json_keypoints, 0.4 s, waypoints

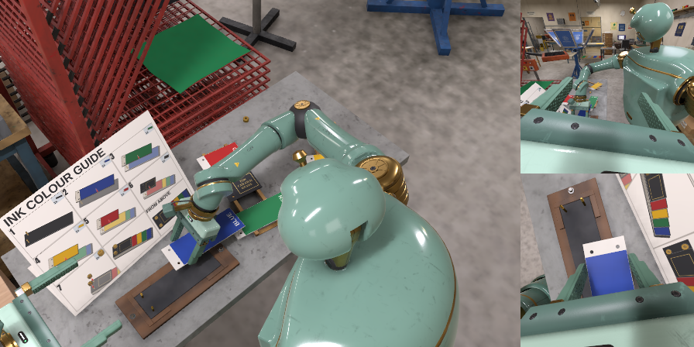R 452 -64 65, 21 43 -88, 90 -43 1, 69. L 387 229 439, -35 -93 -7, -90 36 -23, 110. Base. Camera 8 410 1201, 27 -53 -80, -89 -45 0
{"right": {"points": [426.0, -115.2, 170.5, 411.4, -44.5, 64.8, 491.8, -82.7, 65.6]}, "left": {"points": [429.5, 340.6, 447.6, 328.4, 251.9, 424.1, 445.9, 205.3, 454.2]}, "base": [0.0, 0.0, 0.000]}

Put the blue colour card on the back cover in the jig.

{"right": {"points": [425.9, -38.1, 170.1, 410.7, 30.1, 64.8, 484.7, 1.4, 65.5]}, "left": {"points": [429.3, 340.7, 447.6, 328.3, 251.9, 424.2, 445.8, 205.4, 454.3]}, "base": [0.2, 0.1, 0.000]}
